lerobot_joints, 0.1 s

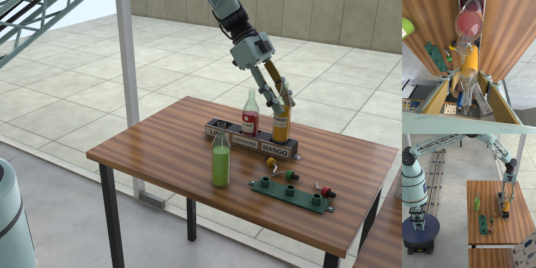R joints 5 59 75 131 -59 -57, 946 -304 184, -8 -64 -76, 99 -12 0, 57. Torso joints 220. Base. Camera -280 -825 747, 73 51 -46, 57 -82 -1
{"j1.pos": 5.3, "j2.pos": 59.2, "j3.pos": 75.4, "j4.pos": 131.0, "j5.pos": -58.6, "j6.pos": -56.8, "grip.pos": 32, "t1.pos": 219.8, "forward.pos": 0.0, "left.pos": 0.0, "turn_left.pos": 0.0}

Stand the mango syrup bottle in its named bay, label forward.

{"j1.pos": 5.2, "j2.pos": 60.1, "j3.pos": 75.8, "j4.pos": 130.0, "j5.pos": -57.8, "j6.pos": -55.1, "grip.pos": 27, "t1.pos": 219.9, "forward.pos": 0.0, "left.pos": 0.1, "turn_left.pos": 0.0}
